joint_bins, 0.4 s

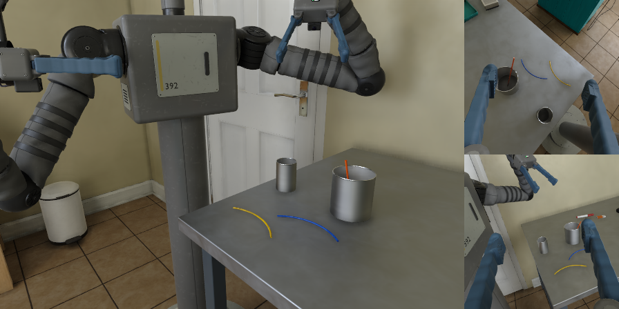R joints 12 31 33 132 -89 112 -63, 321 -220 1194, 8 99 -7, 100 -8 0, 113. L joints 59 48 -7 144 -137 139 -16, 379 191 1197, 50 -47 -73, -67 -74 1, 124. Camera 936 -295 1215, -85 43 -32, 46 89 -3

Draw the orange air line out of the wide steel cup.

142 119 71 129 88 103 144 86 128 128 128 128 128 128 128 255
